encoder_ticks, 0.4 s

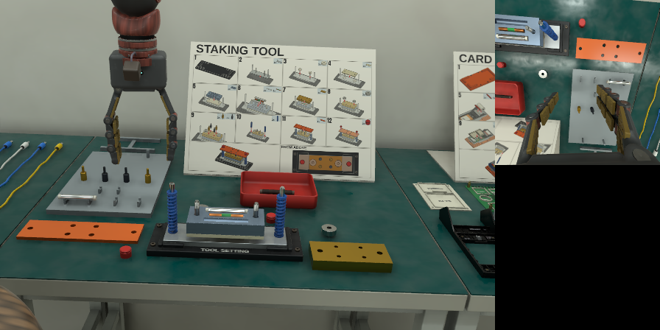R joints -4 28 32 77 0 43 -16, 671 42 913, 1 0 -100, -34 94 -1, 83. Torso joints 258. Camera -103 -321 1246, 90 20 -39, 23 -97 4
2005,2366,2407,2922,2044,2536,1867,83,258

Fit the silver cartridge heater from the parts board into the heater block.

1909,2332,2432,2969,2051,2502,1958,83,258
